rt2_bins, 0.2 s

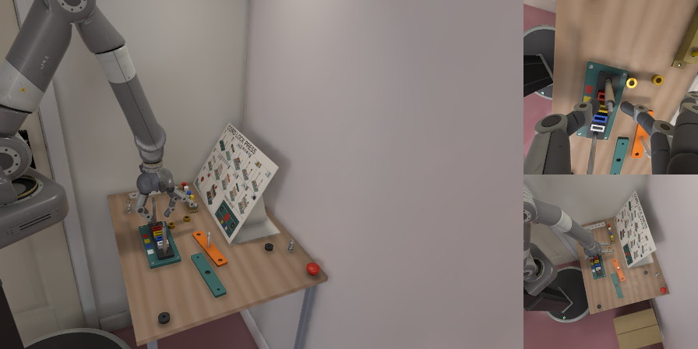R 414 -125 870, 5 -1 -100, 94 -33 5, 34, tips 0 -30 175, 30 121 160, 0 27 177, -30 121 161. Base. Camera -228 -884 1543, 77 45 -46, 54 -84 9

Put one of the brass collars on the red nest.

0 140 127 128 129 130 174 193 128 129 129 128 129 128 128 128 128 128 128 127 128 128 128
